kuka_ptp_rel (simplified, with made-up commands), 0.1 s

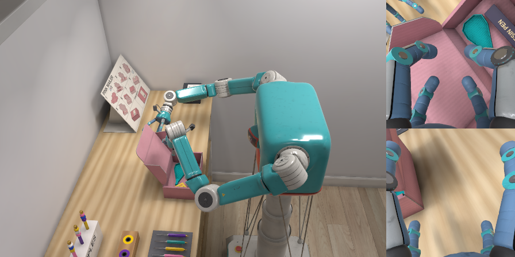R joints 46 44 -39 57 125 -62 70, 597 -234 965, 25 87 -42, 33 -49 -81, 126, tips 0 -73 123, 73 0 123, 0 73 123, -73 0 123. L joints 59 11 -29 92 58 -95 59, 478 -40 1074, 12 -54 -84, -99 4 -17, 47, tips 0 30 123, 29 0 123, 0 -30 123, -30 0 123. Torso joints 514. Base. Camera 268 1186 2196, 8 -76 -64, -100 -6 -5

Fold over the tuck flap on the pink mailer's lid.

R: PTP_REL {A1 0.91, A2 -2.27, A3 -0.34, A4 -2.60, A5 -0.49, A6 0.72, A7 -0.24}
L: PTP_REL {A1 2.56, A2 -0.86, A3 0.93, A4 -3.85, A5 -0.75, A6 0.44, A7 2.03}
L: GRIP(46.2)
